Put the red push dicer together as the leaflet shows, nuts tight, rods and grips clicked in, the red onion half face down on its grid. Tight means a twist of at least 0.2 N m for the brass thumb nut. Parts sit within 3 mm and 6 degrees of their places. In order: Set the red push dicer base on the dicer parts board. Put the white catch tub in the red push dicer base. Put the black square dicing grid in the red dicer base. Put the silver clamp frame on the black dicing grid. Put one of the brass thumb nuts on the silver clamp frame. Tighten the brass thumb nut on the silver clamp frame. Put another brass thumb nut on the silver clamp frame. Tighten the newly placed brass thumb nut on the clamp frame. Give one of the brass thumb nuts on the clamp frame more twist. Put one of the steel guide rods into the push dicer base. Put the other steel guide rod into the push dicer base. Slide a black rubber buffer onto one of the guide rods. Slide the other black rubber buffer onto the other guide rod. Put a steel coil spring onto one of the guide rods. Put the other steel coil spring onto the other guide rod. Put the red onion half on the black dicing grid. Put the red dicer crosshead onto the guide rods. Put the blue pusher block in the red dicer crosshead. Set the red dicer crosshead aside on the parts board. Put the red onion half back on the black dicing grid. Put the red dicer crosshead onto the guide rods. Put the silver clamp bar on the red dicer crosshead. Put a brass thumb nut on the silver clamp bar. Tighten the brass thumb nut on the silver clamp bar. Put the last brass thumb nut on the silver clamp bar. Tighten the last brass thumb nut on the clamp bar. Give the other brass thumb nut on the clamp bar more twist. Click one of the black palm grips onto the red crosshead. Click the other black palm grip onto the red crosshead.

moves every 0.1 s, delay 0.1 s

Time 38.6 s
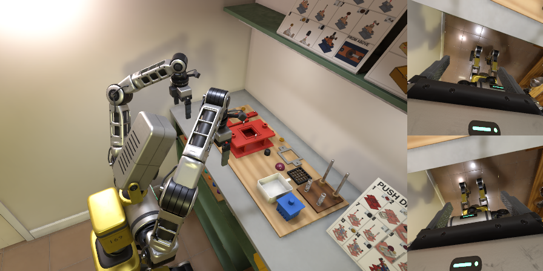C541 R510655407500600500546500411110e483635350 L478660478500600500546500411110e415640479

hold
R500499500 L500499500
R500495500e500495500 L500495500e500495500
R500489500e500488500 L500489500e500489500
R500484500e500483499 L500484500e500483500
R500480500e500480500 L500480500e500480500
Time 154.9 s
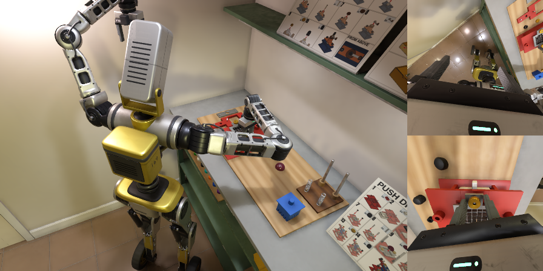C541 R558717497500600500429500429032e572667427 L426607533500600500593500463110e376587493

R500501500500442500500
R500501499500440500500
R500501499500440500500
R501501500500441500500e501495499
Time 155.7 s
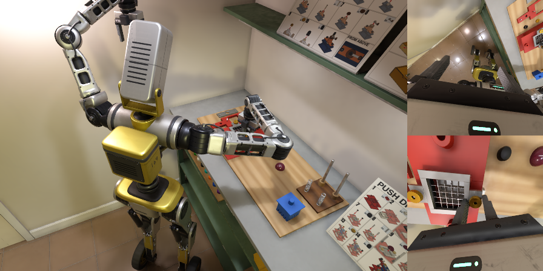C541 R558717497500600500581500442032e572666426 L426607533500600500593500463110e376587493

R500501501500441500500
R500501500500441500500
R500501501500440500500
R500501501500440500500
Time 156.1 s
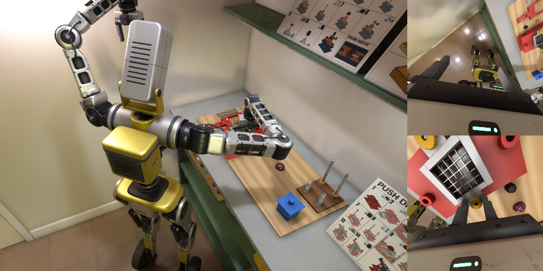C541 R558717497500600500597500526032e572666426 L426607533500600500593500463110e376587493

R500501501500441500500e501495499
R499501500500441500500
R500501500500441500500
R500501500500441500500
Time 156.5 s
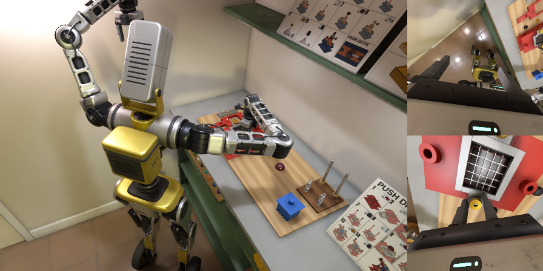C541 R558717497500600500541500591032e572664427 L426607533500600500593500463110e376587493

R500501500500440500500
R500501500500440500500
R500501500500441500500
R500501499500441500500
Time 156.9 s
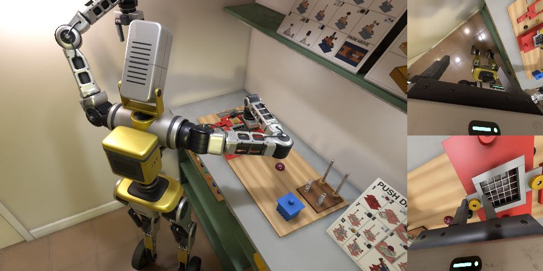C541 R558717497500600500455500589032e572665427 L426607533500600500593500463110e376587493

R500501500500441500500
R501501500500445500500
R500501500500465500500
R500501500500487500500
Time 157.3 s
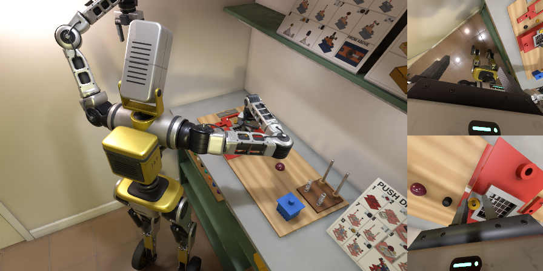C541 R558717497500600500404500529032e572665426 L426607533500600500593500463110e376587493

hold
hold
R500501500500511500468e500497501
R500501500500525500500
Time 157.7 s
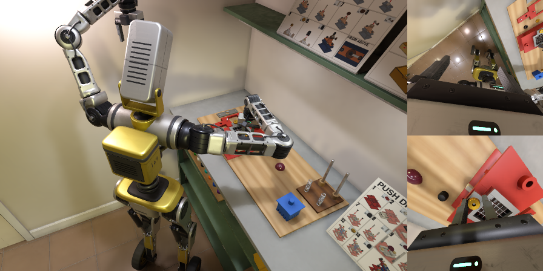C541 R558717497500600500403500526030e573664426 L426607533500600500593500463110e376587493

R498501501500540501500
R498501501500553500500
R498501501500559500500
R498501501500560500500
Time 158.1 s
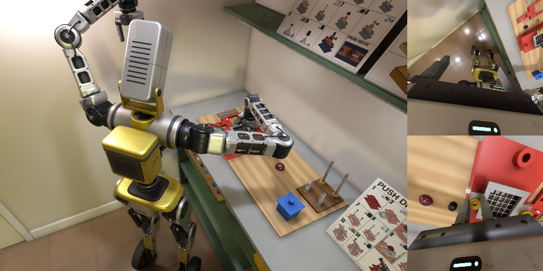C541 R558717497500600500438500578023e572665426 L426607533500600500593500463110e376587493

R499501501501560500500
R499501501501560500500e500499501
R499501501500560501500
R499501500500560501500
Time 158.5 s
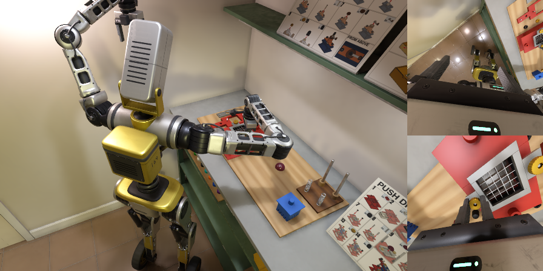C541 R558717497500600500521500598023e572665426 L426607533500600500593500463110e376587493

R499501500500561500500
R499501500500561500500
R499501500500560500500
R498501499500560500500e500499501
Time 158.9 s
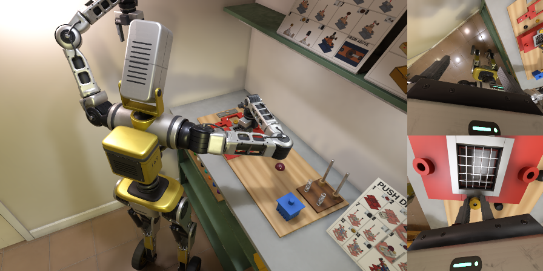C541 R559717497500600500589500546023e572666427 L426607533500600500593500463110e376587493

R498501499500561500500
R498501499500561500500
R498501499500560501500
R497501500500560501500
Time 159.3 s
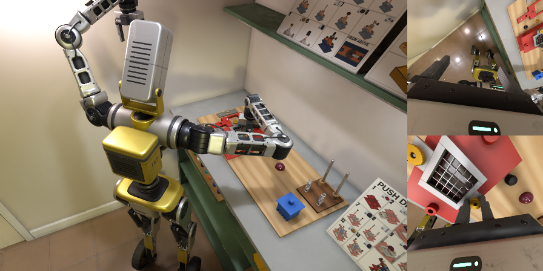C541 R559717497500600500592500460023e572666426 L426607533500600500593500463110e376587493

R497501500500560501500
R497501500500560501500e500499501
R497501500500560500500
R497501500500560500500
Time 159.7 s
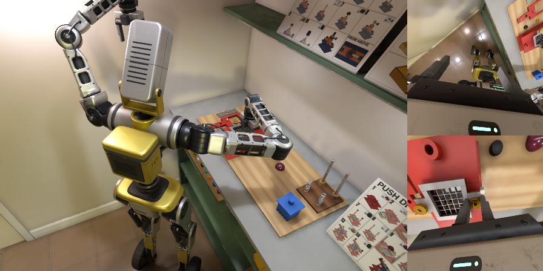C541 R559717497500600500528500404023e572666427 L426607533500600500593500463110e376587493

R497501500501560501500
R497501500501560501500
R497501500500560501500
R497501501500556500500
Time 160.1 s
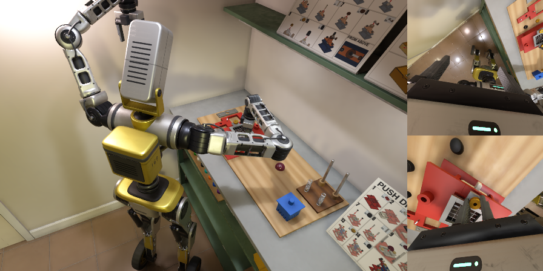C541 R559717497500600500443500418023e572667426 L426607533500600500593500463110e376587493

R497501501500536500500
hold
hold
hold
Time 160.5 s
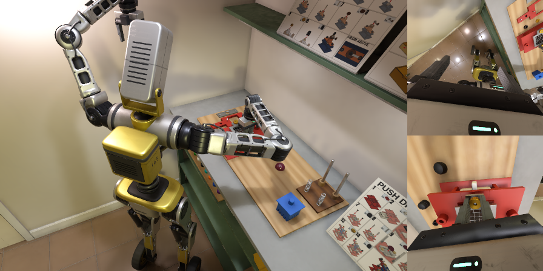C541 R559717497500600500415500448023e572668427 L426607533500600500593500463110e376587493

R500500500500500500500
hold
hold
hold
R500500500
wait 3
R499500500500490500514
R498501501500477500509
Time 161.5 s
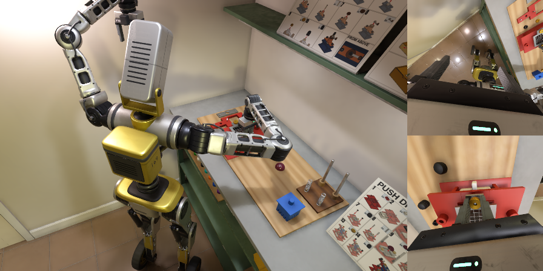C541 R559717497500600500416500446023e572668426 L426607533500600500593500463110e376587493

R498501500500461500500
R499501500500448500500
R500501500500442500500
R500501500500441500500
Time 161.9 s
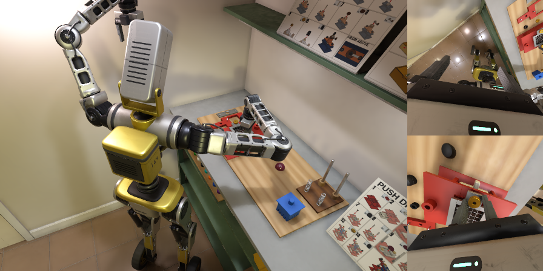C541 R558717497500600500464500407032e572668427 L426607533500600500593500463110e376587493

R501501499500441500500
R501501499500441500500
R501501500500440500500e501495499
R501501500500440500500
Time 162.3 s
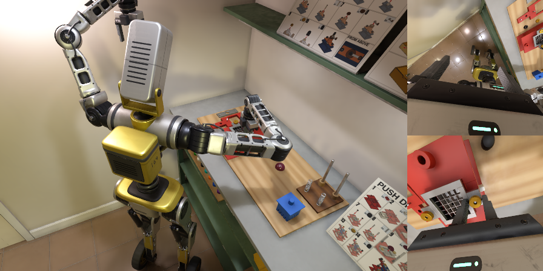C541 R558717497500600500549500413032e572667426 L426607533500600500593500463110e376587493

R500501500500441500500
R499501501500441500500
R500501501500441500500
R500501501500440500500
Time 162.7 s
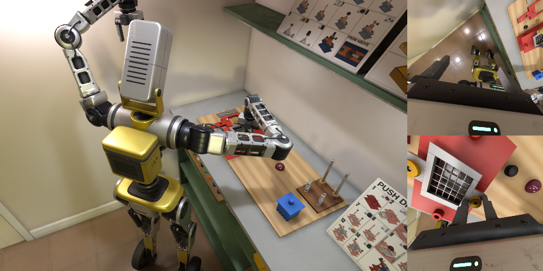C541 R558717497500600500598500482032e572666426 L426607533500600500593500463110e376587493

R500501501500440500500
R499501501500441500500
R500501500500441500500
R500501499500441500500e501495498
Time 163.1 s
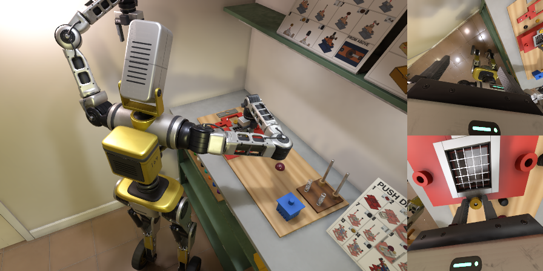C541 R558717497500600500576500565032e572666427 L426607533500600500593500463110e376587493

R500501499500441500500
R500501500500440500500
R500501500500440500500
R500501500500441500500
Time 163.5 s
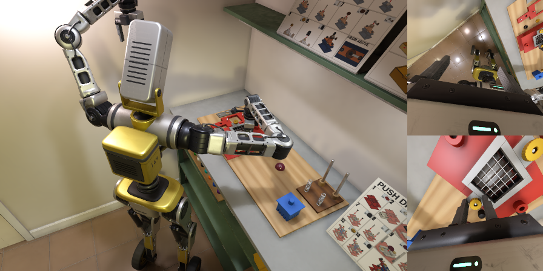C541 R558717497500600500498500600032e572665426 L426607533500600500593500463110e376587493

R500501500500441500500
R500501500500441500500
R500501500500441500500
R500501501500444500500
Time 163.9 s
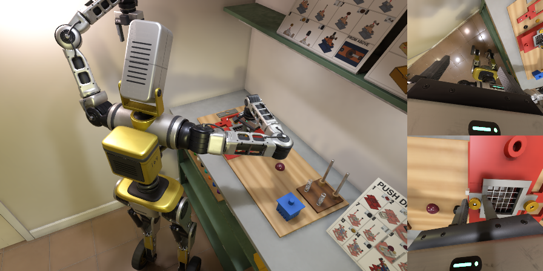C541 R558717497500600500422500562032e572665426 L426607533500600500593500463110e376587493

R500501501500465500500
R500501500500487500500
hold
hold
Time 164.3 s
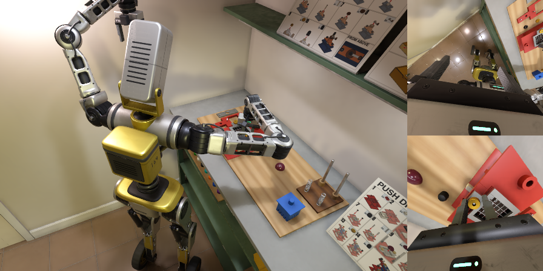C541 R558717497500600500403500524032e572665426 L426607533500600500593500463110e376587493

R500501500500512500468e501496499
R500501500500525500500
R498501501500540500500
R498501501500553500500
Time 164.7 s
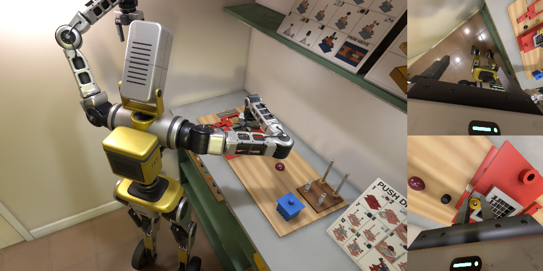C541 R559717497500600500412500547023e573664426 L426607533500600500593500463110e377587493

R498501501500559501500
R499501501500560501500
R499501501500560500500
R499501501500560500500
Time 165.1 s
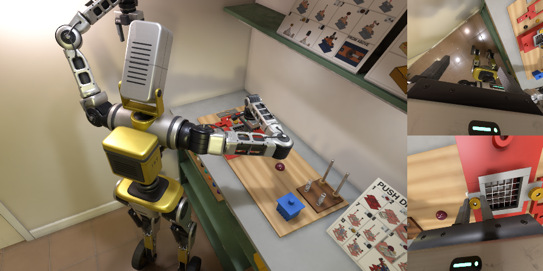C541 R558717497500600500477500597023e572665426 L426607533500600500593500463110e377587493

R499501500500560500500
R499501500500560500500e500499500
R499501500500560500500
R499501500500560500500
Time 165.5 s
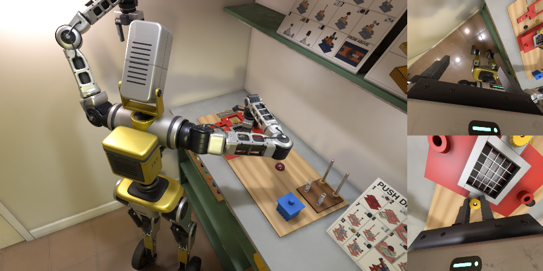C541 R558717497500600500560500580023e572665426 L426607533500600500593500463110e376587493

R499501500500560500500
R498501500500561500500
R498501499500561500500
R498501499500560500500
